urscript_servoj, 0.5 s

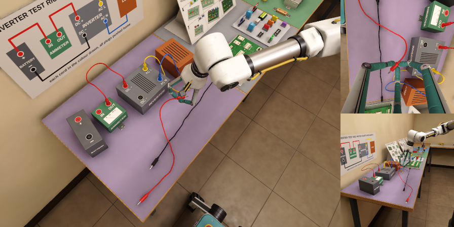R joints 58 67 -81 127 54 -71 85, 512 -275 127, 27 5 -96, 90 -37 24, 10, tips 0 -14 199, 9 6 199, -8 6 198. Torso joints 464. Base. Camera 267 91 819, 28 -37 -88, -76 -65 3
servoj([1.0128, 1.1677, -1.4176, 2.2128, 0.9405, -1.2445, 1.4881])
rq_move(240)
set_thumb([0.000, -0.014, 0.199])
set_index([0.009, 0.006, 0.199])
set_middle([-0.008, 0.006, 0.198])
set_torso([0.464])
set_base([0.000, 0.000, 0.0000])

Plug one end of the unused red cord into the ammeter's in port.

servoj([0.7400, 1.0051, -1.3640, 2.1506, 0.1456, -1.0331, 2.2528])
rq_move(254)
set_thumb([0.000, -0.001, 0.195])
set_index([0.000, -0.005, 0.194])
set_middle([-0.001, -0.004, 0.194])
set_base([0.000, 0.000, 0.0003])
